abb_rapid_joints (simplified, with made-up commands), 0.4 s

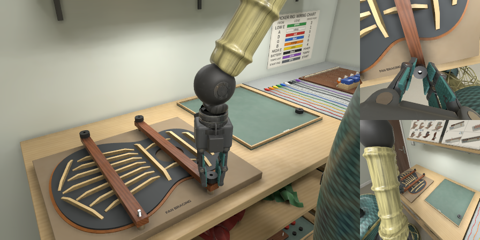R joints 159 -10 48 129 -18 -31 103, 412 137 82, 0 0 -100, -65 -76 0, 27. Torso joints 492. Base. Camera 63 554 501, 66 -60 -45, -68 -73 -2
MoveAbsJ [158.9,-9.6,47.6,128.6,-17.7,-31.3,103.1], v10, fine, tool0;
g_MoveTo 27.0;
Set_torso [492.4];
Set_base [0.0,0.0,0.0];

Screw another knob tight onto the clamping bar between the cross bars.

MoveAbsJ [163.2,-13.6,45.5,128.5,-6.3,-30.5,119.0], v50, fine, tool0;
g_MoveTo 0.0;
Set_base [-0.1,0.2,0.0];
